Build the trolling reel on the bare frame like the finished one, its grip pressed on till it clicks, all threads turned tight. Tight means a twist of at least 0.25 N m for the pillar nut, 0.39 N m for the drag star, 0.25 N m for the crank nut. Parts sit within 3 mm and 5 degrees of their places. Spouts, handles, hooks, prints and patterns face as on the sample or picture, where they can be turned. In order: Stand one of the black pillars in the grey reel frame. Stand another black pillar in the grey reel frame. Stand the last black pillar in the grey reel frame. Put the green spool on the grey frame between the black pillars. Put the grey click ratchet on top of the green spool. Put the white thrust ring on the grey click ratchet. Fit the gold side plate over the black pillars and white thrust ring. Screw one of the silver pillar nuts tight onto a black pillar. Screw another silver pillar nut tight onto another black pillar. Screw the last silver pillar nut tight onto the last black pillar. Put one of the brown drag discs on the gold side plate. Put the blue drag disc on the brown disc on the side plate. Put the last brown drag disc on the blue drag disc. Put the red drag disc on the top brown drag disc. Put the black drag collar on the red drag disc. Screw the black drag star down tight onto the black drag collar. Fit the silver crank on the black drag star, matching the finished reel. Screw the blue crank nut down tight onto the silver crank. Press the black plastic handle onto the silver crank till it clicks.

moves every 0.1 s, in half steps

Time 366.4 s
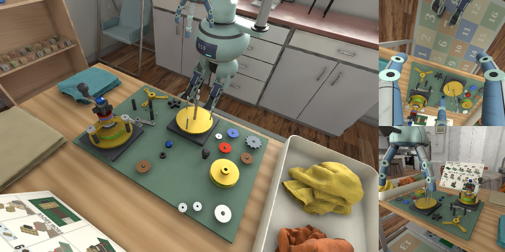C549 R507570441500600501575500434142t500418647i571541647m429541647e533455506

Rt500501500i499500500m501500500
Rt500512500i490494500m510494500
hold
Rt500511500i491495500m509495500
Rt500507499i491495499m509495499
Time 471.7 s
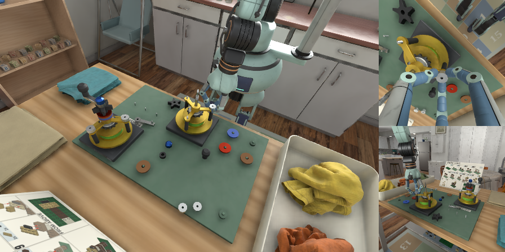C549 R528609371488599500590511457019t500483645i515508645m485509646e550467404

R498500498485610501500m527484480
R500498498486608499500t500520488i473487482m526484481
R498498498486608499500m525484481
R498498498485608501500
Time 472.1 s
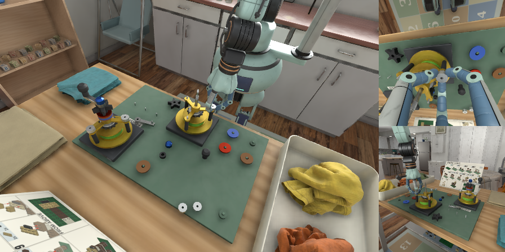C549 R528609371488599501529504404018t500484645i515508645m485509645e550467403

R498498498485608501500
R498498498485610501500t500521488i472487481m527484479
R498498498485608501500i472486480m528483478
R498498498485608501500t500522487i471485479m529483477
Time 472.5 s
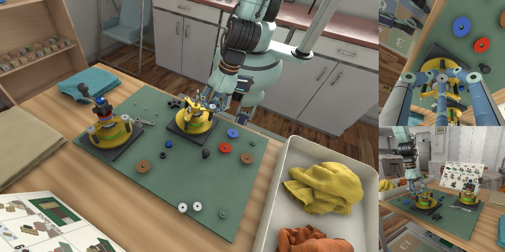C549 R528609371488599501449495414018t500484645i515508645m485509646e550467403

R498498500485608501500
R496498499485610501500
R496498499485606501500i470484478m530482476
R496498499485608501500
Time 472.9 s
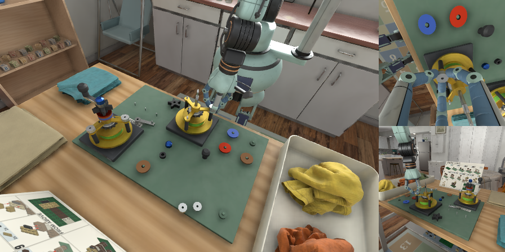C549 R528609371489599500403489480018t500484644i515508645m485509646e550467403

R496498499485608501500
R496498499485610501500i469484476m530482475
R496498499487608501500
R496498499489596502500
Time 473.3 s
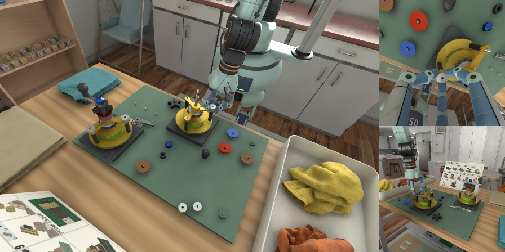C549 R528609371489599500419491558018t500484644i515508645m485509645e550467403

R498498500491576502500t500519490i472487481m526483481
R498496502493544505500t500508497i487494494m512492494
R498496502498518510500t500499500i500501500m499500500
R498496500499504512500t500497500i502502500m497501500
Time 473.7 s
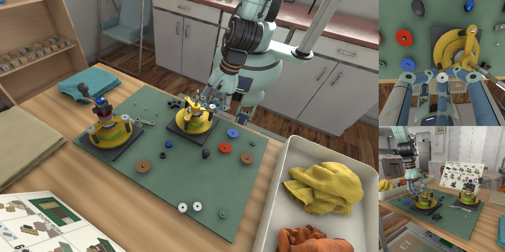C549 R528609371486599500446492584020t500483645i517508646m485510646e551467403

R498498500499500514500t500497499i502503499m496501500
hold
hold
hold
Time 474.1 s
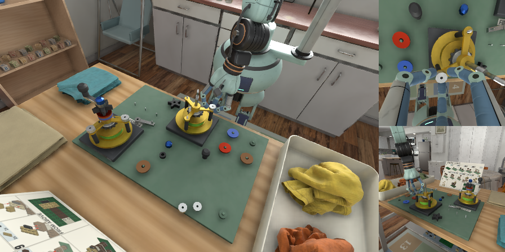C549 R528609371480598500447489584026t500480644i519510645m482511646e552467403

hold
Rt500494501i505503500m495503500
Rt500492502i506504501m494503501
Rt500493502
hold
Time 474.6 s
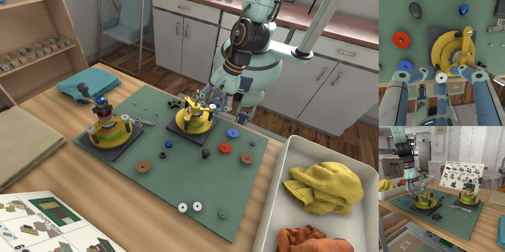C549 R528609371480598500447489584040t500472646i524514646m476514647e552467403

Rt500498501m498501500
hold
R500500500504490501500
R500500500508466502500
R500500500512440501500
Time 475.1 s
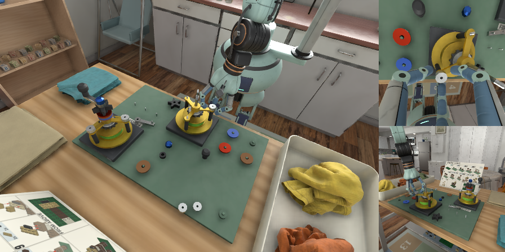C549 R528609371479598500438486577042t500471647i524514646m475515646e552467403

R500500500518416500500
R500500500522402501500
R500500500522396501500
R500500500521402497500
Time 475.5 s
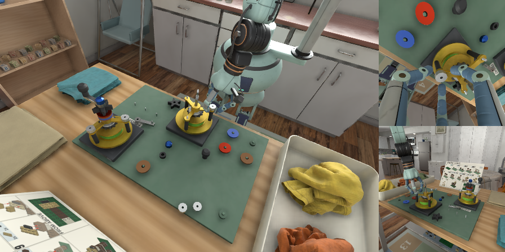C549 R528609371479598500404479516042t500471647i524514646m475515646e552467403

R500500500516412491500
R498500500513422487500
R498498500512428482500t500512500i490494500m510494500
R498500502509436479500
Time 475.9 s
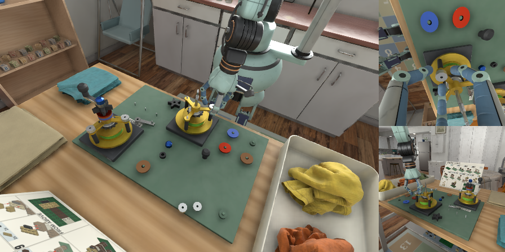C549 R528609371488599500411490456039t500473647i523513646m476514647e550467404

R498500500504448482500t500511500m510494500
R498502500500472490500t500508497i491495496m510494496
Rt500516491i481489488m519489488
R500502500t500522487i475485482m525486482
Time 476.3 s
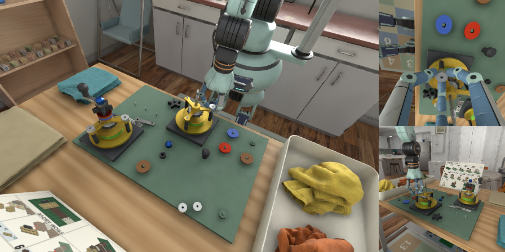C549 R528609371497600500423498436020t500482647i515509646m485508646e548468404

Rt500515492i483489490m516491490
Rt500515492i482489489m517490489
Rt500516491i480488487m519489488
Rt500517491i480487487m520488487
Rt500518490i479487486
Ri479486486m521488486
hold
R500500500500504500500
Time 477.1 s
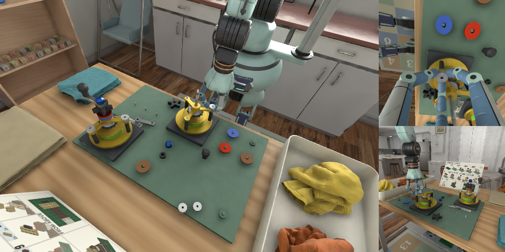C549 R528609371497600500423497436018t500483646i515509645m486509645e548468404

R500500500501512496500
R500500498499524494500
R500500500499536496500t500519490i478486485m521486486
R500498500500542498500t500522487i474485481m524484482
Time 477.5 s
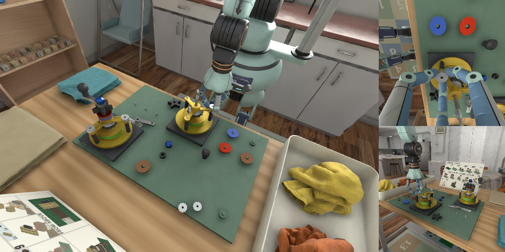C549 R528609371500600500411500454018t500483646i516507645m487510645e547468404

R500500498500544498500t500525485i469485477m526481479
R500500498500542500500t500527483i466484474m528479476
R500498498500540500500
R500498498500538500500
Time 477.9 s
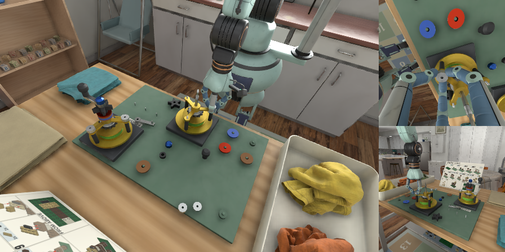C549 R528609371500600500402500482018t500483645i516507645m487510645e547468404

R500498498500538500500m527478476
R500498498498538500500
R500498498498538500500
R500498498500538500500
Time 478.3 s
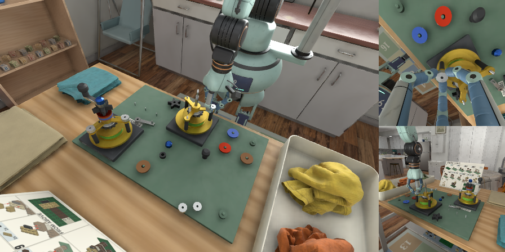C549 R528609371500600500400500507018t500483645i516506645m487510645e547468404

R500498498500536500500i465485474m527477476
R500498498500532500500
R500498498500530500500
R500498498500528500500i465487474m526475476
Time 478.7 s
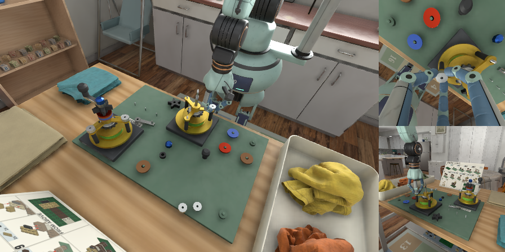C549 R528609371500600500406500533018t500483645i516504645m488512645e547468404

R500498498500526500500i465489475m525473476
R500498500500522500500
Ri464491475m523471476
hold
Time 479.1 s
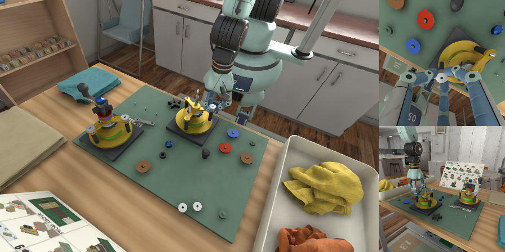C549 R528609371500600500410500544018t500483645i516503645m489513645e547468404

Rt501526484i464493475m522470476
hold
Rt501526483i464494475m522469475
hold
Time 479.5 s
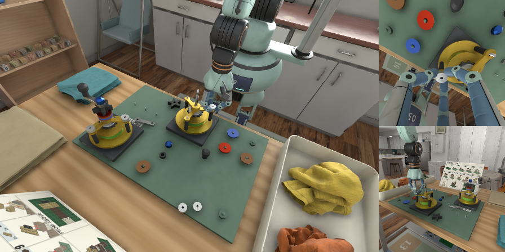C549 R528609371500600500410500544018t500483645i516504645m488512645e547468404

hold
Rt501517491i478491487m517480486
Rt500503499i497497499m503496499
Rt500499500i502499500m499501500
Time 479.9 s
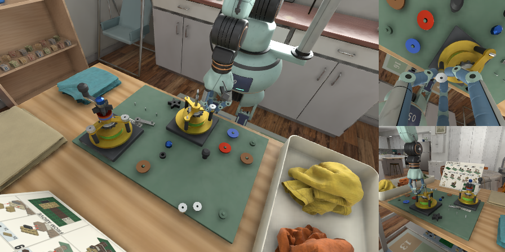C549 R528609371500600500410500544020t500482646i517505646m488512645e547468404

Rt500497500i503501500m497502500
Rt500495500i504504500m494502500
Rt500493500i505506500m492500500
Rt500495501i504506501m492499501
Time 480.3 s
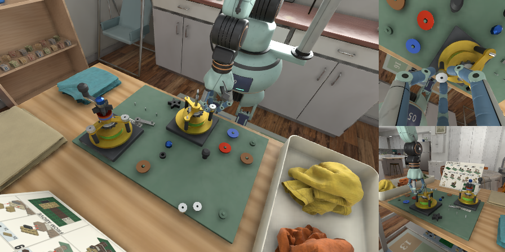C549 R528609371500600500410500544031t500476646i521509646m482514645e547468404

hold
hold
Ri500501500
Ri500501500
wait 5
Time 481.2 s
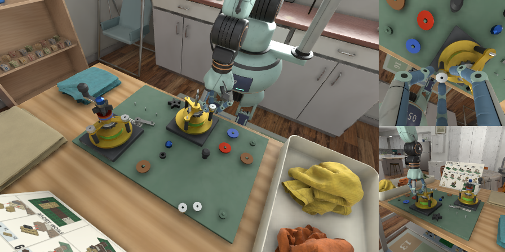C549 R528609371500600500410500544036t500474647i523513646m478513646e547468404

R500500500500474500500
R500498500500444502500
R500498500500422502500
R500498500500408500500t500505500i495498500m504497501
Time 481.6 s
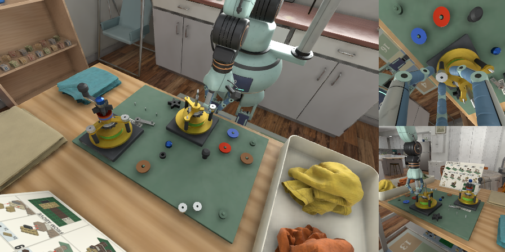C549 R528609371500600500400500500036t500474647i523513646m478513646e547468404

R500500500500414500500i491496500m508495501
R500500498500432500500t500505500i496498500m505497500
R500502500500462500500t500505500i496497500m505497500
R500502500500488500500t500503499i497498499m505497498
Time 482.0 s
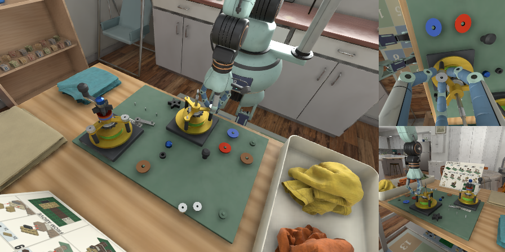C549 R528609371500600500408500460023t500480647i517510647m483509647e547468404

Rt500512494i484491491m517490490
Rt500519489i475486484m525486483
Ri477487484
Rm524486484
Rt500521489i473485481m528483480
Rt500524485i469483476m532481475
R500498500500502500500t500527483i466481472m534479471
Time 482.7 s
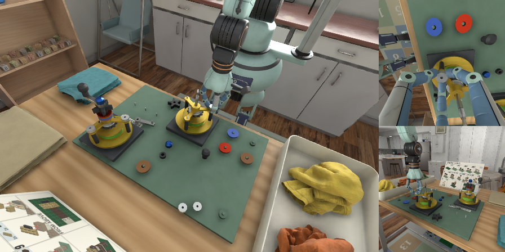C549 R528609371500600500408500460018t500483645i515508645m486509646e547468404

R500500500500510500500m534480471
R500500500500518500500m533480472
R500498500500528500500i466483473
R500498498500534500500
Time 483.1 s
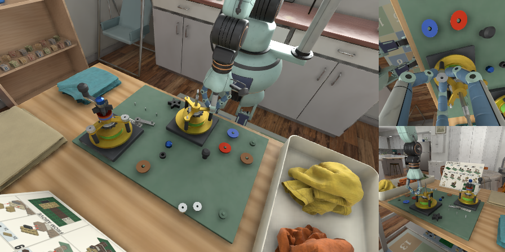C549 R528609371500600500403500475018t500483645i516506645m487511645e547468404

R500500498500536500500t500526484m531477473
R500498500500534500500
R500498500500530500500t500523486i467489477m526476476
R500498498500528500500t500525484i463489473m527473473
